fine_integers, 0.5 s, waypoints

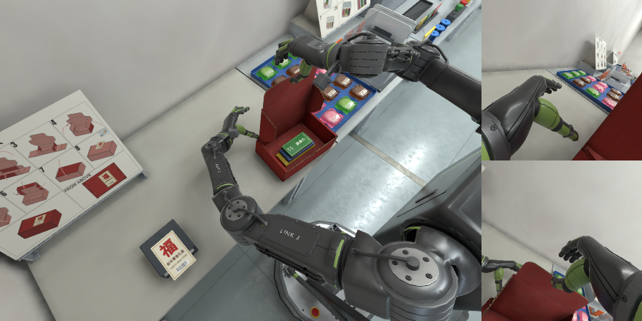R 539 4 1127, 42 4 -91, 90 8 42, 47, tips 15 16 124, 21 78 125, 4 78 125, -12 78 122, -28 80 109. L 616 52 854, -16 -86 -49, -93 30 -22, 96, tips 15 12 123, 21 -104 125, 4 -106 125, -13 -107 121, -27 -102 104. Base. Camera 181 429 1597, 39 -29 -87, -60 -80 0
53891,368,112714,18953,20780,4564,4660,1519,1601,12405,2052,7760,12505,414,7762,12521,-1231,7838,12159,-2776,8020,10947,61601,5204,85392,12004,-18953,9620,9600,1519,1246,12294,2069,-10419,12472,427,-10614,12504,-1279,-10688,12123,-2712,-10192,10352,0,0,0

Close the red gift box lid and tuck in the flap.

53954,369,112687,18933,20814,4556,4655,1451,1606,12414,2050,7770,12505,413,7726,12543,-1235,7988,12154,-2770,8006,10948,61394,950,83395,12040,-19097,9635,9600,1527,1296,12326,2072,-10578,12451,428,-10629,12502,-1275,-10625,12136,-2768,-10374,10255,13,5,3
